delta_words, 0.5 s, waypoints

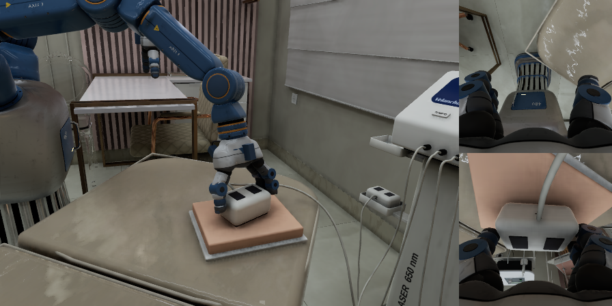R 39 296 577, 21 95 -23, 79 -3 61, 102, tips 0 -62 117, 14 62 118, -16 62 118. L -228 93 976, 0 100 0, 30 0 -95, 115, tips 0 72 116, 15 -71 117, -15 -71 117. Camera 1061, 1 34 94, 100 -3 0

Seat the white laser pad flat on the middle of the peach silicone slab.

R left 1 up 12 away 2 tipaway 0 open 13t500493500i500508500m501508500 L right 0
